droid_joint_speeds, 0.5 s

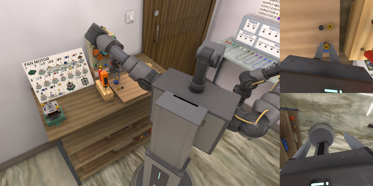R joints 127 15 -134 144 -43 -1 -156, 342 -180 914, 0 0 -100, 0 -100 0, 110. L joints 17 122 -55 117 -46 12 153, 217 639 903, 0 0 -100, -77 64 0, 19. Torso joints 678. Base. Camera -587 -133 1762, 61 42 -67, 58 -81 2

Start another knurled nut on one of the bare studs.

[0.00, 0.00, 0.00, 0.00, 0.00, 0.00, 0.00, 0.00, 0.04, 0.17, -0.13, -0.53, -0.07, 0.48, -0.18, 0.90, 0.000, 0.000, 0.000, 0.000]
